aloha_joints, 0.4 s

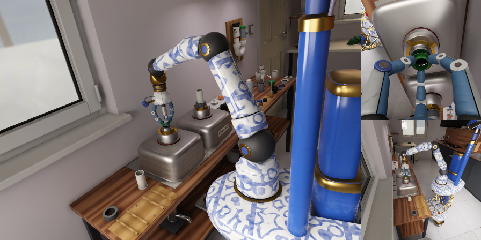R joints 37 24 14 88 -5 69 34, 490 -218 225, 1 1 -100, 54 -84 0, 28, tips 0 -20 146, 21 12 147, -20 12 147. Torso joints 469. Base. Camera -7 677 688, 39 -82 -42, -92 -36 -14
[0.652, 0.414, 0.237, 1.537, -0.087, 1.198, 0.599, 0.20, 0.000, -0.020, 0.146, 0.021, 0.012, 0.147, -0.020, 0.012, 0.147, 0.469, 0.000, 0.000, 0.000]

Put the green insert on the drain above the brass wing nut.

[0.646, 0.419, 0.234, 1.554, -0.094, 1.178, 0.606, 0.10, 0.000, -0.012, 0.143, 0.009, 0.005, 0.141, -0.008, 0.005, 0.141, 0.469, 0.000, 0.000, 0.000]
